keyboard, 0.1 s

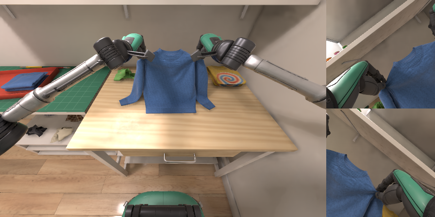R 155 211 498, -8 78 63, -10 -63 77, 0, tips 15 37 125, 20 50 126, 5 50 126, -12 47 122, -28 49 109. L -89 211 500, 12 77 62, -14 63 -76, 0, tips 15 -40 124, 22 -51 126, 5 -49 125, -12 -47 122, -28 -49 109. Base. Head 0 38. Camera 452, 0 76 66, 100 0 0

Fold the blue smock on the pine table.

R> a1 r3 s1 i1 L> a3 r9 s1 i2 l1
